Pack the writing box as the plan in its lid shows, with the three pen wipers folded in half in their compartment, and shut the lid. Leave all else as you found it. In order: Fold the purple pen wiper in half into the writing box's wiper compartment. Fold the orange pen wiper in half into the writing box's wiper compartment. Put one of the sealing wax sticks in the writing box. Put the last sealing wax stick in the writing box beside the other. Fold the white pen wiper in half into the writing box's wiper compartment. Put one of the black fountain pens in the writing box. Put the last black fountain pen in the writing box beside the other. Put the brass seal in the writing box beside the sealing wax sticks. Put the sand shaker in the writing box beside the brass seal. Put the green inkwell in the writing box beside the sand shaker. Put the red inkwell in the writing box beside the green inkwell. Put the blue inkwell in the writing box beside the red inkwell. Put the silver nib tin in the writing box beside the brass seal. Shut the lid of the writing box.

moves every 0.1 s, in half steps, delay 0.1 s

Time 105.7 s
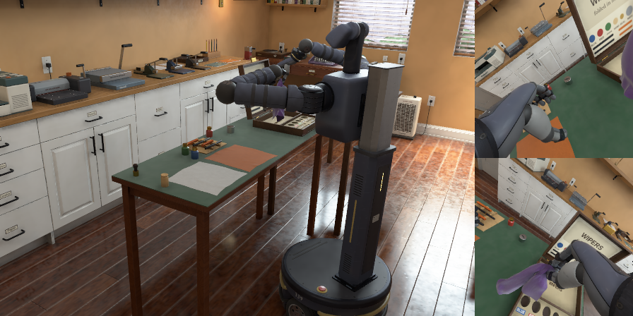C522 R559611810493600493413498549000t515537625i524549625m505548626r490543556l478542551e660586819 L526632756505599514577505436067t515494625i521412625m504412626r487411622l473412609e492596671

R470500429500500497500 L468506441498506496500
R468500428500500497500 L465508441498506496500t500501500
R465498426 L464508440500506497500
R466498424498500499500 L463508437500506497500
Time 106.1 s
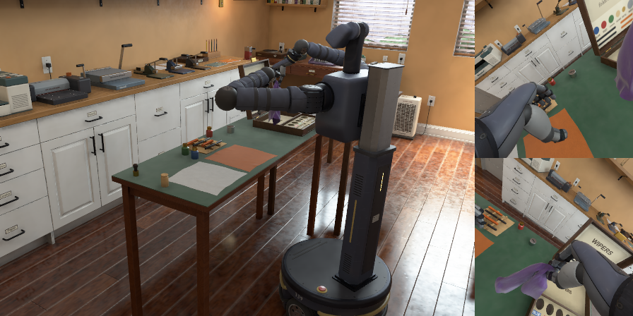C522 R552611795495600493413499549000t515537625i524549625m505548626r490543556l478542551e648583817 L519633743509599512574502433068t515495625i521412625m504411625r487411622l473412610e493598650

R466498421e440478482 L463510437500506497500
R466500421e438478478 L463510437500506497500
R466500427e444480478 L467510442500506497500
R470500438 L470508451501506498500
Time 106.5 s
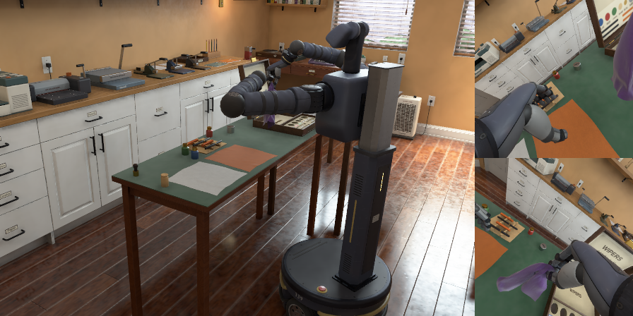C522 R545611778496600492413500549000t515537625i524549625m505548626r490543556l478542551e636579813 L511636730511599512571500429069t515495625i521412625m504411625r487411622l473412610e500599629

R480500455 L476506466
R489500473 L486504479498502499500
R496500489 L496502492498502499500
L498500499
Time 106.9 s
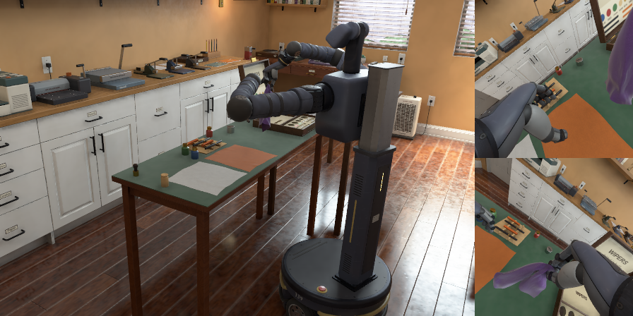C522 R541611772496600492413500549000t515537625i524549625m505548626r490543556l478542551e630577810 L508637725512599512569500428069t515495625i521412625m504411625r487411622l473412610e505599621

hold
hold
hold
hold
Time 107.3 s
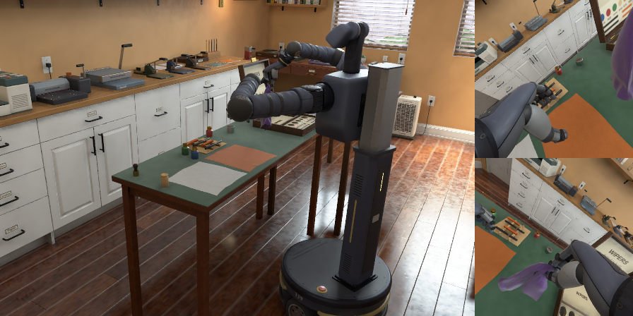C522 R541611772495600492413500549000t515537625i524549625m505548626r490543556l478542551e630577810 L508637724512599512569500428069t515495625i521412625m504411625r487411622l473412610e505599621

hold
hold
hold
hold
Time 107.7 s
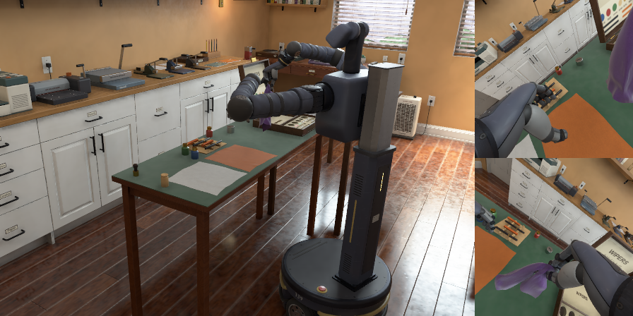C522 R541611772495600492413500549000t515537625i524549625m505548626r490543556l478542551e630577810 L508637725512599512569500428069t515495625i521412625m504411625r487411622l473412610e505599621

hold
hold
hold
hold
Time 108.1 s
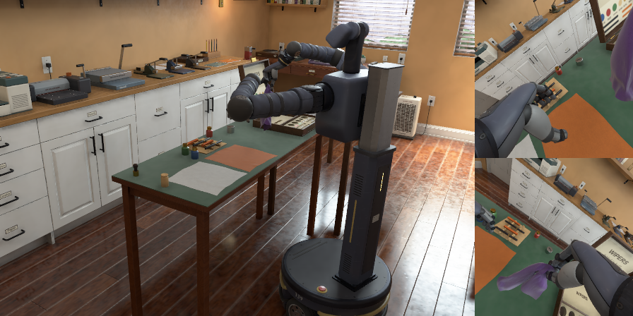C522 R541611772495600492413500549000t515537625i524549625m505548626r490543556l478542551e630577810 L508637725512599512569500428069t515495625i521412625m504411625r487411622l473412610e505599621

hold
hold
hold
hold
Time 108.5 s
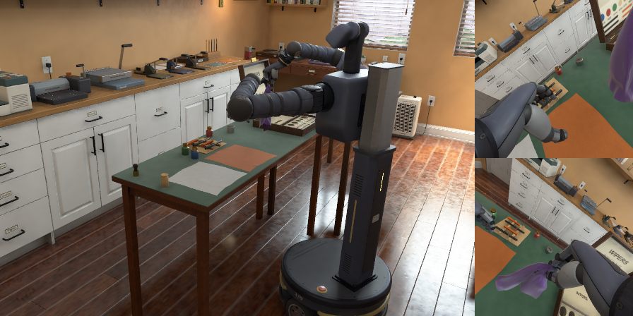C522 R541611772495600492413500549000t515537625i524549625m505548626r490543556l478542551e630577810 L508637725512599512569500428069t515495625i521412625m504411625r487411622l473412610e505599621

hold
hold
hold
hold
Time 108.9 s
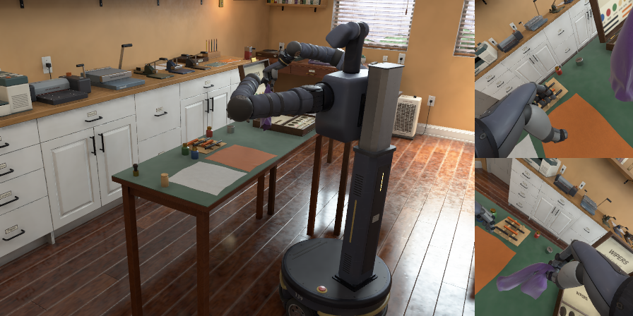C522 R541611772495600492413500549000t515537625i524549625m505548626r490543556l478542551e630577810 L508637725512599512569500428069t515495625i521412625m504411625r487411622l473412610e505599621

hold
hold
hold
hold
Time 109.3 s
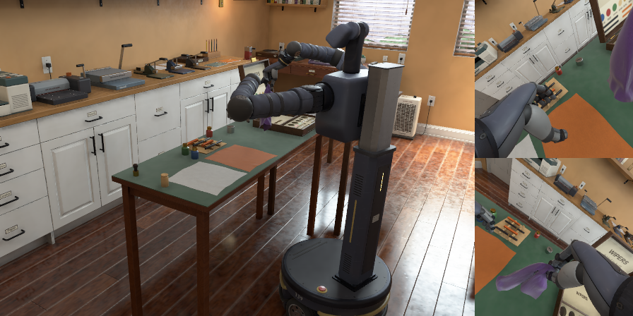C522 R541611772495600492413500549000t515537625i524549625m505548626r490543556l478542551e630577810 L508637725512599512569500428069t515495625i521412625m504411625r487411622l473412610e505599621

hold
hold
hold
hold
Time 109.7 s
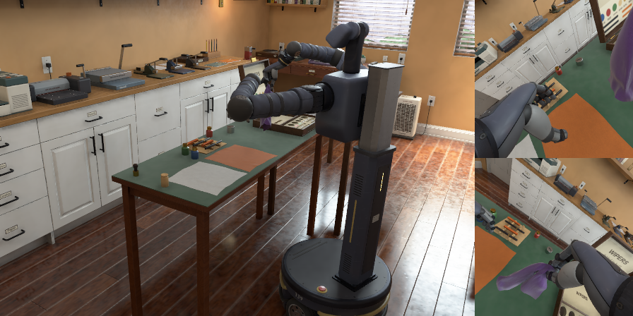C522 R541611772495600492413500549000t515537625i524549625m505548626r490543556l478542551e630577810 L508637725512599512569500428069t515495625i521412625m504411625r487411622l473412610e505599621

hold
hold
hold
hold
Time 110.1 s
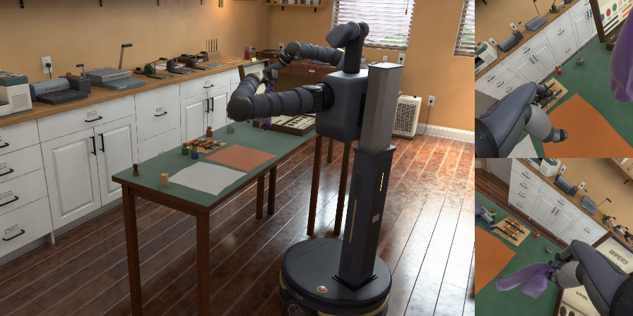C522 R541611772495600492413500549000t515537625i524549625m505548626r490543556l478542551e630577810 L508637725512599512569500428069t515495625i521412625m504411625r487411622l473412610e505599621

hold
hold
Li500499500
Lt500503500i500496501m501498500r500502500
Lt500508500i501491501m501493500r501522494l501508501
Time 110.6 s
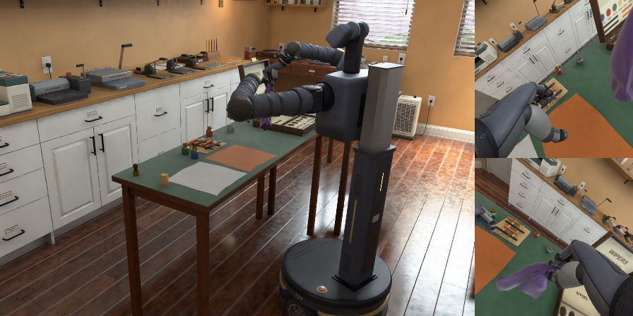C522 R541611772495600492413500549000t515537625i524549625m505548626r490543556l478542551e630577810 L508637725512599512569500428069t515495625i521411625m504411625r487411622l473412610e505599621

Lt500513499i502487499m502487500r501540477l505535494
Lt500513498i502488498m502486500r502542455l506548471
Lm502490499r503524455l504534452
Lr501508475l501510459
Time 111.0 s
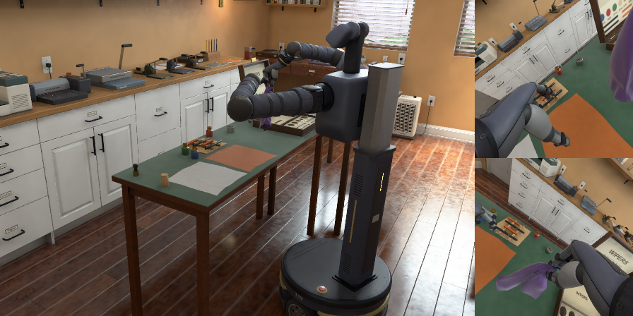C522 R541611772495600492413500549000t515537625i524549625m505548626r490543556l478542551e630577810 L508637725512599512569500428096t515509624i523395624m506397626r489458586l479459591e505599621

Lm500498500r500501493l499497482
Lr500500498l501500496
Lr500499495l501500497
Lt500499501i500502501m500502500r500499496l500500498
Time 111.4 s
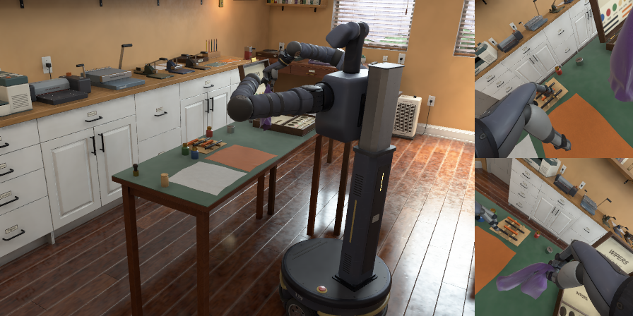C522 R541611772495600492413500549000t515537625i524549625m505548626r490543556l478542551e630577810 L508637725512599512569500428096t515512623i523394624m506393625r490460570l479462562e505599621

R500500503498500499500 L502500504501500498500t501500500i500501500m500501500r500500498l500500499
R501500508 L504502508503498497500t500498501i500502501m500502500l500500499
R501504518496504502500 L508502519506496492500
R503506528495506503500 L512500530512494489500t500497501i501500500
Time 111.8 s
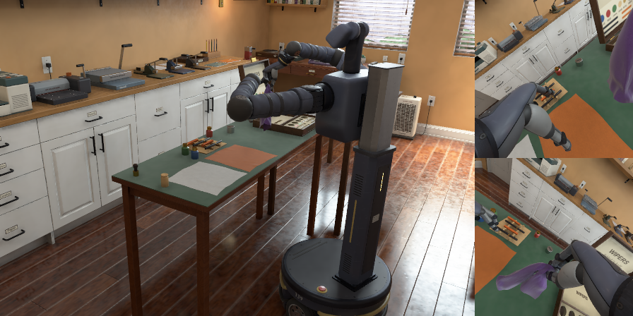C522 R541611773496600491413501549000t515537625i524549625m505548626r490543556l478542551e631578811 L509637726514598513570500428096t515511623i523397625m506395625r490460567l479461560e504599623

R506508538493506505500 L516500541516494487500t500496501m500501500r500500499
R506510543493508505500 L516502547517492485500t500499500
R505512545491508505500 L517504549517490483500t500498500i500501500m500501500
R505512545491508505500 L518504551518490484500t500489502i499506501m500506500r500500498l500499499
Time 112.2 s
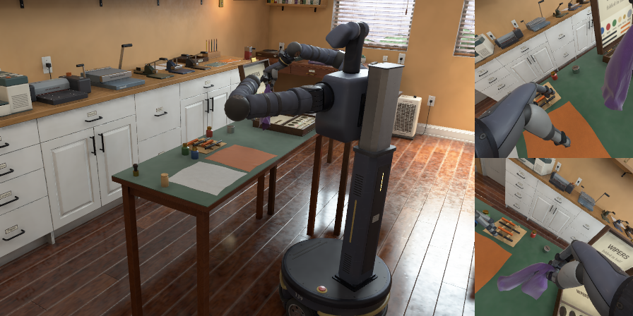C522 R542613781492599487416500554000t515537625i524549625m505548626r490543556l478542551e637583814 L512637735523594525573500432095t515507624i524398625m506396625r490460566l479461559e501600628

R505510545493508505500 L521504550518492484500t500496500i500504500m500505500r500500501l500500501
R505510545493508505500 L520504549521492483500t500497500i500504500m500505500r500500501
R505510545492508507500 L518502548521492484500i500502499m500505500
R506510543492508507500 L520504549520492485500t500498500i500501500m500502500l501500500e486504530
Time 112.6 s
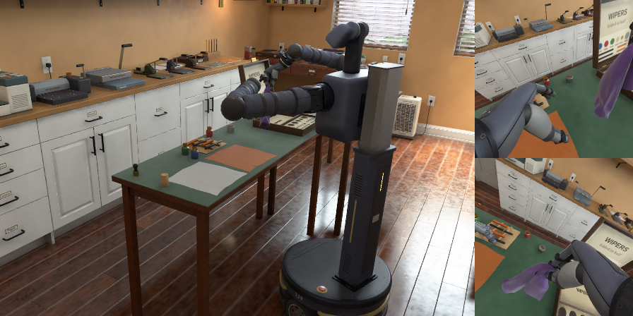C522 R543615790487597481419501559000t515537625i524549625m505548626r490543556l478542551e643587817 L516638746532586539578500437083t515501625i524404626m506402625r490460566l478461560e498602634

R508510545492508507500 L520504549520490485500t500488501i500505501m500506500r500499498l501499498e488510537
R506510546492508507500 L520502549520490485500t500498500i500505500r500499500l501500500e488516537
R505512545492510507500 L520504549520490485500t500499499i500503499m500505500e488522537
R505510545492510507500 L520504549521492486500t500502499i500501499m500504500r500500501l500500501e490524535
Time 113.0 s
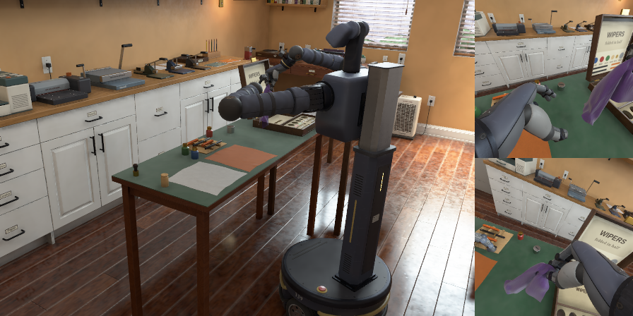C522 R544617800481595477423500563000t515537625i524549625m505548626r490543556l478542551e648591818 L521638758538576553582499442071t515496625i523409626m506409625r490459566l479461559e495605642

R506508541493508505500 L518504545520492488500t500499499i500503500e492526535
R505508535493506505500 L517504539519492489500t500497500m500503500r500500499e495526535
R503506525496504505500 L513502531515494491500t500499500i500501500m500501500r500501500
R502506517497504503500 L508502519509496495500t500495500i500502500m500502500
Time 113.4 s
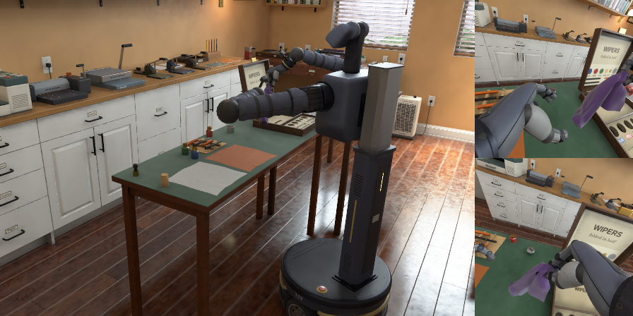C522 R545619808476593473426501568000t515537625i524549625m505548626r490543556l478542551e652594819 L525638767541564565585500447067t515495624i523412625m506412625r490459566l479461560e494610649

R501502508 L504500508t500499500i500501500m501500500
R500500503 Lm501500500
Lm500499500
L500500500
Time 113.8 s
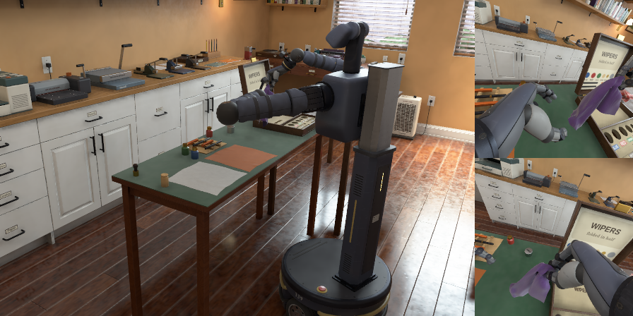C522 R545619809475593473427501569000t515537625i524549625m505548626r490543556l478542551e653595819 L525638769541562567585500448065t515493624i523413625m507413625r490460566l479461560e494611650

hold
hold
hold
hold
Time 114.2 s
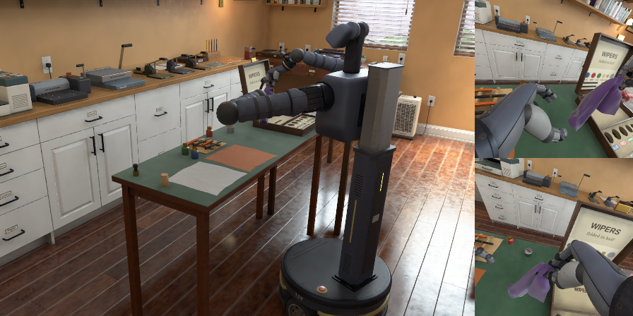C522 R545619809475593473427501569000t515537625i524549625m505548626r490543556l478542551e653595819 L525638769541562567585500448066t515493624i523413625m506412625r490460566l479461560e494611650

hold
hold
hold
hold
